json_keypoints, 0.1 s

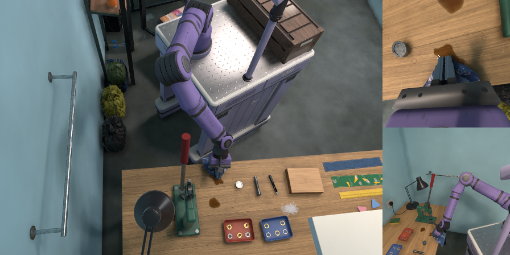R 474 550 822, 28 50 -82, 87 -49 0, 2. Camera 914 768 2144, -31 -33 -89, -84 53 10
{"arm": {"points": [440.4, 489.8, 920.5, 464.6, 555.5, 822.4, 483.9, 544.8, 822.5]}}

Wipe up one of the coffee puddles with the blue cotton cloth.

{"arm": {"points": [424.0, 506.8, 917.4, 446.4, 573.5, 819.4, 468.5, 561.3, 819.3]}}
